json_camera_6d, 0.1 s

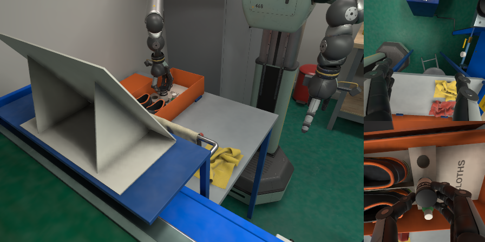R -96 -157 1203, 7 79 61, 59 -53 61, 38, tips 0 -25 144, 23 21 145, 0 31 147, -23 19 145. L 423 -18 798, 4 79 62, -59 52 -62, 126, tips 0 76 145, 23 -74 147, 0 -74 147, -23 -74 147. Base. Camera 711, -5 -79 -61
{"right": {"position": [-0.096, -0.157, 1.203], "rotation": [-0.802, -0.318, 0.506, 0.593, -0.529, 0.607], "gripper": 0.038, "thumb": [0.000, -0.025, 0.144], "index": [0.023, 0.021, 0.145], "middle": [0.000, 0.031, 0.147], "ring": [-0.023, 0.019, 0.145]}, "left": {"position": [0.423, -0.018, 0.798], "rotation": [0.809, 0.335, -0.483, -0.586, 0.521, -0.621], "gripper": 0.126, "thumb": [0.000, 0.076, 0.145], "index": [0.023, -0.074, 0.147], "middle": [0.000, -0.074, 0.147], "ring": [-0.023, -0.074, 0.147]}, "base": [0.000, 0.000, 0.000]}

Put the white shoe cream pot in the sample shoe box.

{"right": {"position": [-0.096, -0.154, 1.204], "rotation": [-0.802, -0.318, 0.506, 0.593, -0.529, 0.608], "gripper": 0.023, "thumb": [0.000, -0.013, 0.141], "index": [0.023, 0.019, 0.145], "middle": [0.000, 0.014, 0.143], "ring": [-0.023, 0.017, 0.144]}, "left": {"position": [0.423, -0.018, 0.798], "rotation": [0.809, 0.335, -0.482, -0.586, 0.521, -0.621], "gripper": 0.126, "thumb": [0.000, 0.076, 0.145], "index": [0.023, -0.074, 0.147], "middle": [0.000, -0.074, 0.147], "ring": [-0.023, -0.074, 0.147]}, "base": [0.000, 0.000, 0.000]}
